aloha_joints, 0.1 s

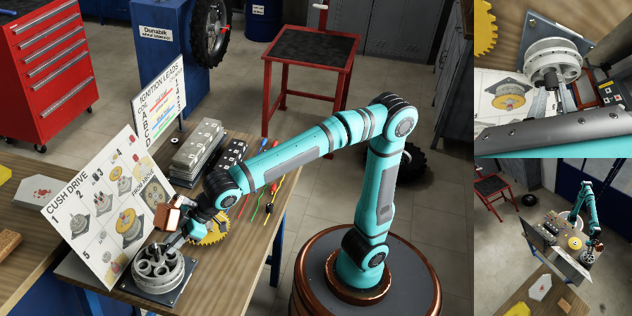R joints 0 -1 103 -9 35 13, 797 -22 114, 68 -9 -73, 13 99 0, 25. Base. Camera 981 786 1055, -34 -71 -62, -90 43 0
[0.002, -0.013, 1.802, -0.157, 0.610, 0.221, 0.23, 0.000, 0.000, 0.000]

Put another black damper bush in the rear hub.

[0.001, -0.012, 1.819, -0.163, 0.593, 0.228, 0.00, 0.000, 0.000, 0.000]
